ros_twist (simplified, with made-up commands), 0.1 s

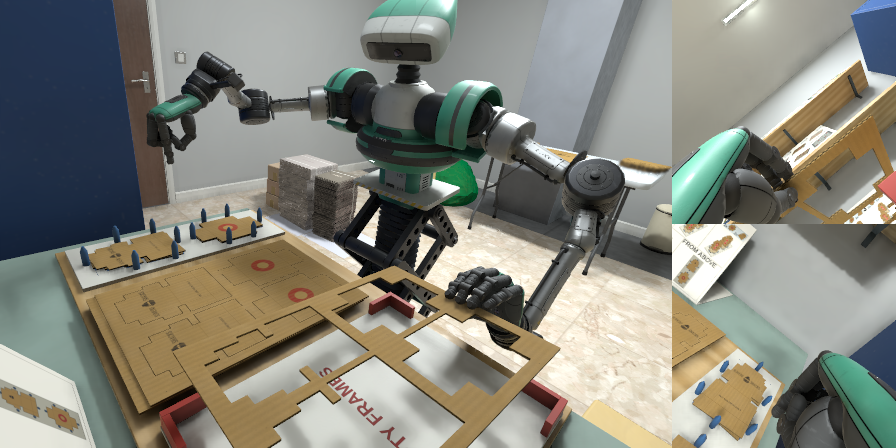R 648 -136 1066, 17 9 -98, 98 10 18, 0, tips 21 44 80, 18 48 125, 6 44 75, -10 40 67, -22 39 60. L 495 454 978, 98 -14 14, 16 16 -97, 0, tips 15 -40 124, 22 -54 125, 4 -53 125, -12 -51 121, -28 -52 110. Base. Camera 944 633 1279, -66 -63 -41, -71 70 8

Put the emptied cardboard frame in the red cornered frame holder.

right_twist: {linear: {x: 0.000, y: 0.000, z: 0.000}, angular: {x: 0.00, y: 0.00, z: 0.00}}
right_gripper: {position: 0.000}
right_thumb: {thumb_x: 0.000, thumb_y: 0.000, thumb_z: 0.000}
right_index: {index_x: 0.000, index_y: 0.000, index_z: 0.000}
right_middle: {middle_x: 0.000, middle_y: 0.000, middle_z: 0.000}
right_ring: {ring_x: 0.000, ring_y: 0.000, ring_z: 0.000}
right_little: {little_x: 0.000, little_y: 0.000, little_z: 0.000}
left_twist: {linear: {x: 0.004, y: 0.027, z: 0.001}, angular: {x: 0.00, y: 0.00, z: 0.00}}
left_gripper: {position: 0.000}
left_thumb: {thumb_x: 0.000, thumb_y: 0.000, thumb_z: 0.000}
left_index: {index_x: 0.000, index_y: 0.000, index_z: 0.000}
left_middle: {middle_x: 0.000, middle_y: 0.000, middle_z: 0.000}
left_ring: {ring_x: 0.000, ring_y: 0.000, ring_z: 0.000}
left_little: {little_x: 0.000, little_y: 0.000, little_z: 0.000}
cmd_vel: {linear: {x: 0.000, y: 0.000}, angular: {z: 0.00}}
